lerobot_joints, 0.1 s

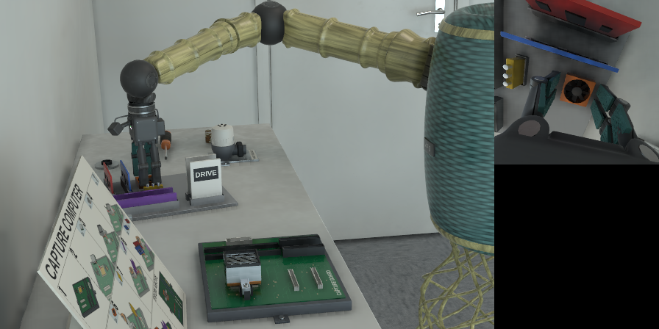R joints 104 45 71 94 -80 -81 35, 807 -246 36, 0 0 -100, 20 -98 0, 66. Torso joints 522. Camera 766 1522 626, -11 -94 -31, -99 12 -3
{"j1.pos": 104.4, "j2.pos": 45.0, "j3.pos": 71.5, "j4.pos": 93.7, "j5.pos": -80.3, "j6.pos": -81.4, "j7.pos": 35.1, "grip.pos": 59, "t1.pos": 521.5}

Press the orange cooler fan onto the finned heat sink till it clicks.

{"j1.pos": 104.2, "j2.pos": 45.0, "j3.pos": 71.2, "j4.pos": 93.7, "j5.pos": -80.4, "j6.pos": -81.0, "j7.pos": 35.0, "grip.pos": 59, "t1.pos": 521.6}
